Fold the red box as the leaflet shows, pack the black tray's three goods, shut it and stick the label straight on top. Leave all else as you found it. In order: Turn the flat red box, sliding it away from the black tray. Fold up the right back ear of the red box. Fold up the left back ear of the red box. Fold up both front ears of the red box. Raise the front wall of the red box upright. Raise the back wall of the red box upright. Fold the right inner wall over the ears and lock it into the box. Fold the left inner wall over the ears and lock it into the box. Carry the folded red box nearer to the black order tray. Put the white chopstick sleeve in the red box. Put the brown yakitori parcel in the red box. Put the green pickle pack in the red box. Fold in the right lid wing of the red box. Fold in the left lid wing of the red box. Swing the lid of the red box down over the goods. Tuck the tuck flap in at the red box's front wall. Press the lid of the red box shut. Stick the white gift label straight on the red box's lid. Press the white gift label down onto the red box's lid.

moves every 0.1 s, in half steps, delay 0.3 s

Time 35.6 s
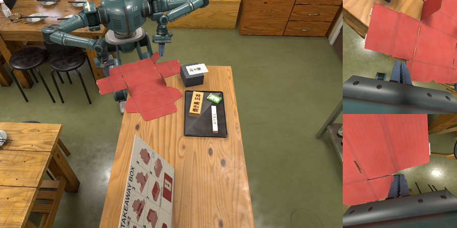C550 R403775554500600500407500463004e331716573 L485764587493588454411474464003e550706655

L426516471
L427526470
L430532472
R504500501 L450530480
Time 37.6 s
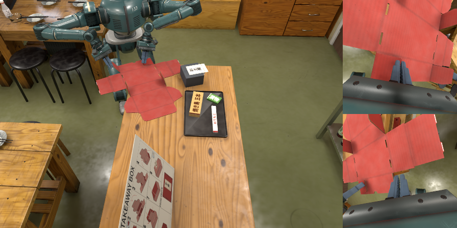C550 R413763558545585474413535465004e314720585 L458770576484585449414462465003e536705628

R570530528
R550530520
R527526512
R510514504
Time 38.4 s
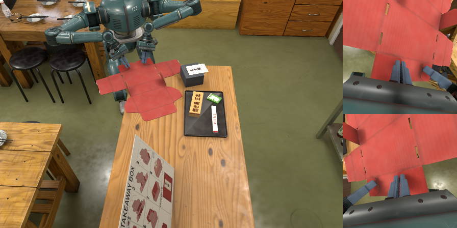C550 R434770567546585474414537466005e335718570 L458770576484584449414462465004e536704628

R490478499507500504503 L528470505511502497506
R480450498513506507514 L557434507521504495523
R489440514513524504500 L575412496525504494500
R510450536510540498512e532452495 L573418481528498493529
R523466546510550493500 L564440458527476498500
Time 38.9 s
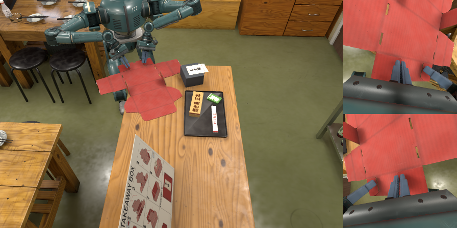C550 R434768567545586476413536466006e335717571 L460768577484586452414464464007e537703630

R525478543510552490504 L551464443526452502526e471474475
R524492536511550483500 L538482434523438502500
R522500529511548477504 L529490434520432502522
R521506528511546474500 L525494436519430504500
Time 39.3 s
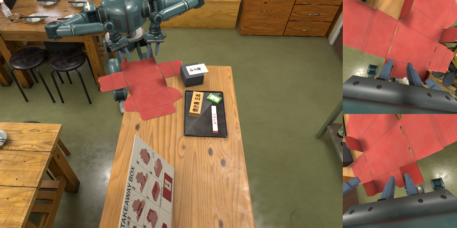C550 R435758573540588473408539491027e340708570 L475752573489594468415474454043e539698637

R521508528511546474503 L523494434520430505520
R521510528512546473500 L523496434520430505500
R521512525512546473503 L524496437519430504515
R519520523512546476500 L525506441513430504500e449506455
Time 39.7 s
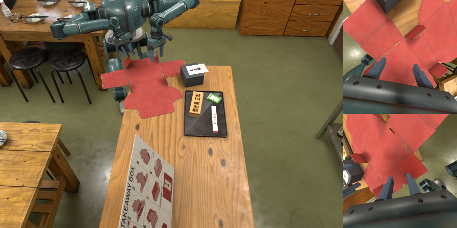C550 R439757580541584465418551525035e349706568 L481749560498598481447483417074e530694628

R520530519511546474503 L525514444509430503508e454510462
R519544518511546474500 L524524448506430503500
R517550514511544474500e560538488 L521526454504434501500
R512536508507528484500 L515518470501458501500
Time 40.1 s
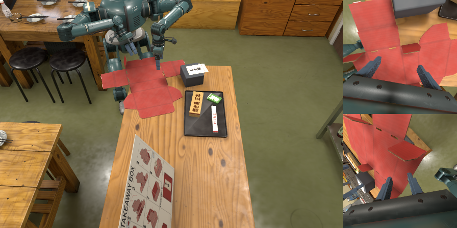C550 R444760585544579457442561553041e359708565 L486749547501600494495494400097e519695617

R503514503503512494500 L505506489500484500500
R499500501501502499500
hold
hold
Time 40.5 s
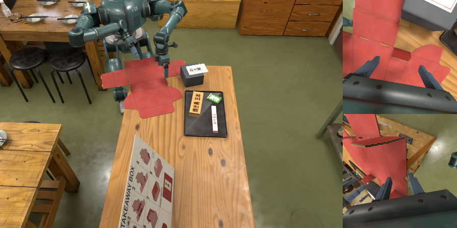C550 R447768588543575450470565570044e371715563 L490754538501600499537499407105e512699610

hold
R520500511500506500500 L507500504500506500500
R542500523500514500500 L514500508500514500500
R553500531499516501500 L520500511500516500500
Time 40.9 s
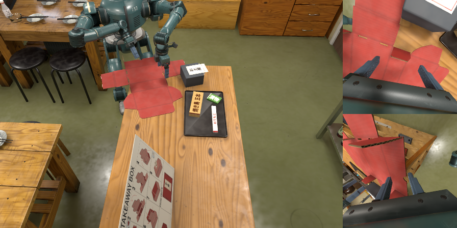C550 R447768588544575450471564571044e371715563 L490754538501600499538498408105e512699610

R550502528499516501500 L519506509500516500500
R537514507 L509538505
R525526485 L502574504
R517532470 L496590510
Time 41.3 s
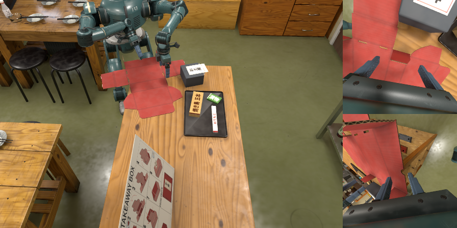C550 R454768592539575447476564573044e384715565 L493754539501600499532498405105e514699612

R516528471 L496580516
R515520475 L498564514
R511508480501500499496 L499550507e506512500
R507490487513496495500 L497528503
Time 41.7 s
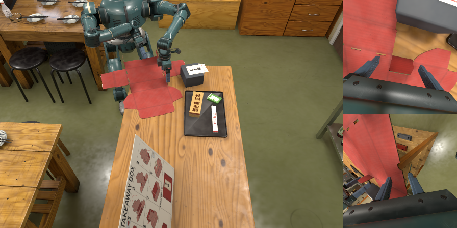C550 R460773590537575445479564574044e391718566 L494766540501600499527499404105e518704612

R505478494525490494493 L499526501500500500500
R507472496531488491500
R508468491531490491495
R510468490531490491500
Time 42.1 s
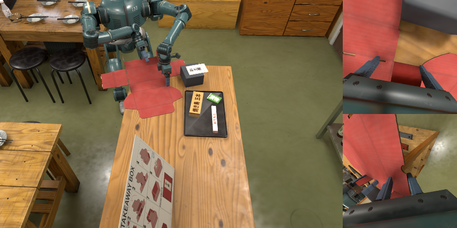C550 R463774587538576448479562575040e387720565 L493773542500600499527499404104e519706612

R512470484532492489493 L499524501
R512472481532492486500
R512474478531492488494
R512478476531494488500
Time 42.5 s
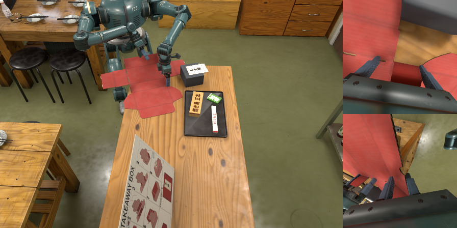C550 R463769586546583469475545586032e375721563 L493774542500600500528500404104e519707612

R513480474532496486493
R512484473532496486500
R512486473532498486494
R512488473531498488500
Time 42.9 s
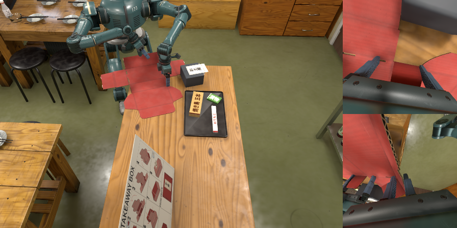C550 R465764583554584491473527593020e366725562 L493774542500600500528500404104e519707612

R512492476529500489497
R507500484521500492500
R504506496 L499520501497500500493
R501514499 L500504500
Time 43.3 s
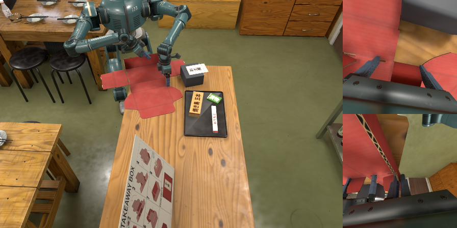C550 R467761579562578511473508596006e361732563 L493774542500600500528500404104e519707612

R501520499500500500497 L500486497499500499493
R500522497 L501464496500500500493
L499452499501500501493
L496448510504500501493
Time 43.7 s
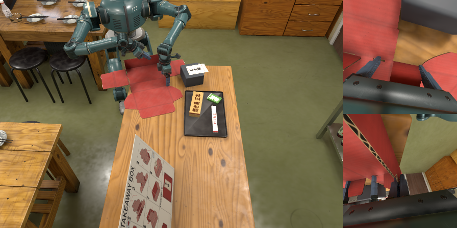C550 R468760577565574518473500596003e360735563 L493773542500600500528500404099e519707612

L492446526509502503500
L487448543511502502500
R501522496 L482454557514500505500
L479466569516500504500
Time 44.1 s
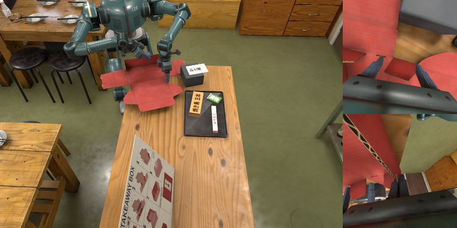C550 R468760577565574518472500596003e359735563 L493765542500600501528501404086e518703612

L481484573514500502500
L481502570509500503500e528482535
L484518564501500501493
L490532543491500497500
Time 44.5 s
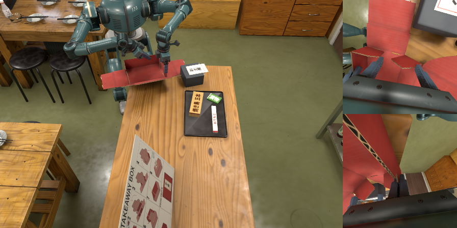C550 R468760577565574519472500596002e359735563 L490755552498600507528508404086e521698617

L495538520486500495495
L499532507490500496500
hold
hold
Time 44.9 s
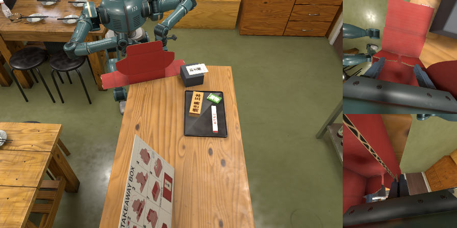C550 R468760577565574518472501596002e359735563 L487756564498600504527505404078e527694625

R503502497500500500500
hold
hold
hold
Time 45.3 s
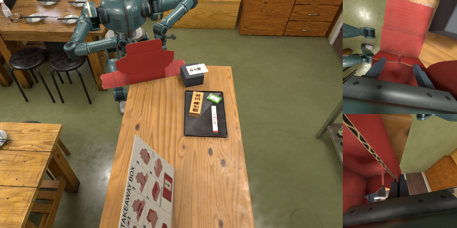C550 R468760577565574519472500596002e359735563 L487757564500600499527499404075e529694626

R501502499500500500500
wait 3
R501502499500500500510
R501502499500500500508
hold
hold
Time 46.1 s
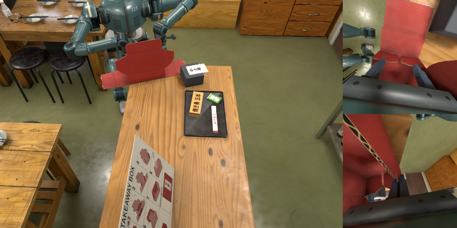C550 R468760577565574519472500596002e359735563 L487757564500600499527499404075e529694626

hold
R500502497
R498504496500502503505
R500502494
R498492496499500501514
R474470489499496501500
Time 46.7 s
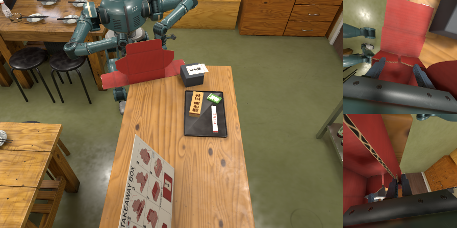C550 R468761577565574519472500596010e359736563 L487757564500600499527499404075e529694626

R440444479496492502514
R408442469490478505500
R390462465482458510512
R380480458476446513500
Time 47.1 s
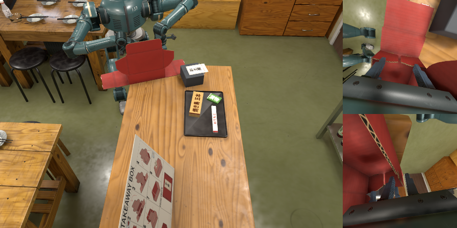C550 R464756575564575519471501596032e358734563 L487757564500600499527499404075e529694626

R377490456472440515513
R377494453472438515500
R378498449471436516513
R381508443471436516500
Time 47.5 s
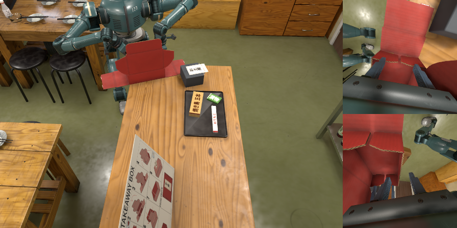C550 R441749568552582525444511582053e345730566 L487757564500600499527499404075e529694626

R385520436471436516512
R389528428472436518500e472492515
R390534424472436518512e467480518 Le501508496
R391538423471438516500e464480521
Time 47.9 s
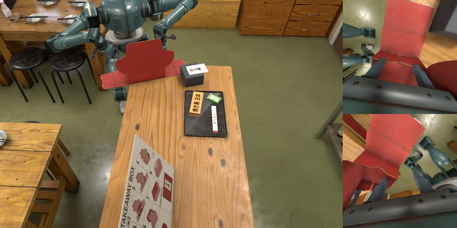C550 R416749558531592525413517546075e336728569 L487757564500600499527499404075e529694626

R393540421471438516510
R407556429472440515500
R426582441475444515500
R454574462481460512500
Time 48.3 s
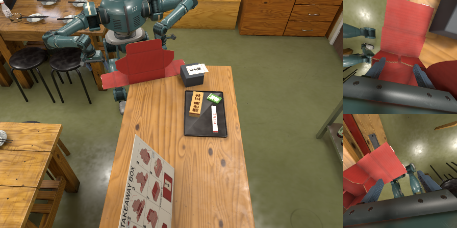C550 R393755543511598514401511501096e329725573 L487757564500600499527499404075e529694626

R481538482490480505500
R497508494
hold
hold
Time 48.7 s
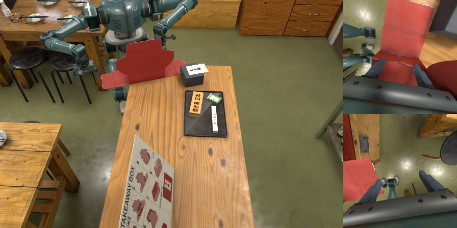C550 R380769532500600500406500467100e323729577 L487757564500600499527499404075e529694626

hold
hold
R503502497
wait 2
R503504500
R504518498
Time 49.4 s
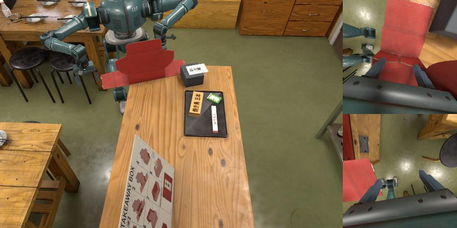C550 R380769532501600500406500466100e322729578 L487757564500600499527499404075e529694626

R506532500
R506538500
R506536500
R516524504
R524508506497500500500
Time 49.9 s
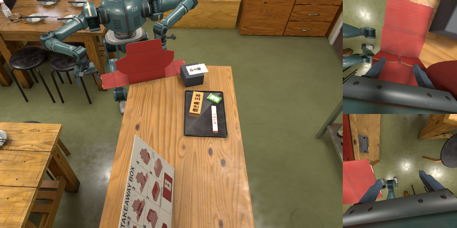C550 R380772532500600500406500466100e323731577 L487757564500600499527499404075e529694626

R521490504487500496500
R513478501474500489500
R513468501467498485500
R513466504467498485500
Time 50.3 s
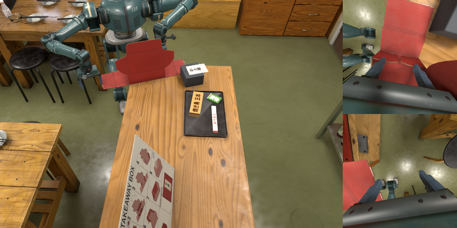C550 R383777533500600499406500466099e323732577 L487757564500600499527499404075e529694626

R513470507471504487500
R513474510477510487500
R512476511478514485500
R512476511481512485500
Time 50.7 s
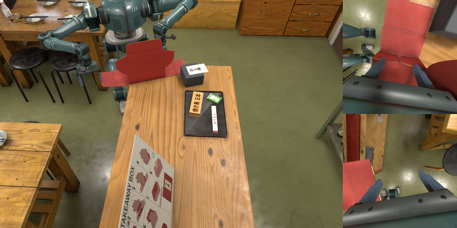C550 R383771533507597478405499467099e317731582 L487757564500600499527499404075e529694626

R516476507485504483500
R520474502488494483500
R520474499491490483500
R523474499494488483500
